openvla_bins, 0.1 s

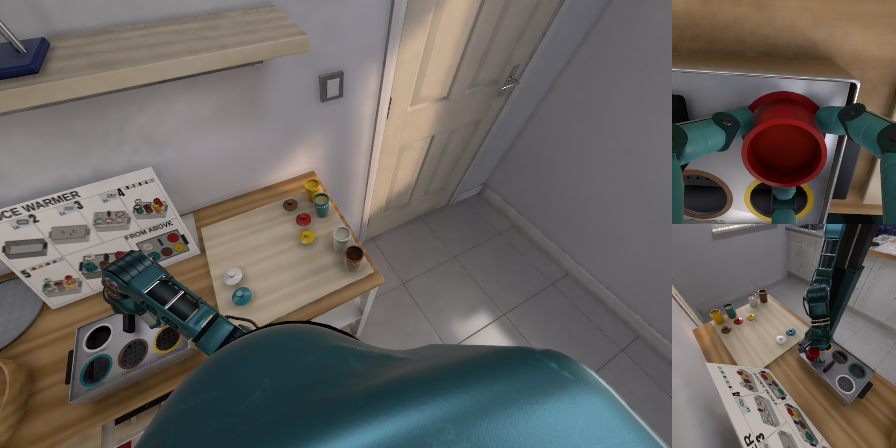R -464 223 662, -1 58 82, 100 1 0, 50, tips 0 -33 152, 30 17 152, -29 16 152. Base. Camera 1606, 0 -58 -82

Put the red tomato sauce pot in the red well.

128 128 128 128 128 128 98 128 127 128 129 128 128 126 128 128 128 128 128
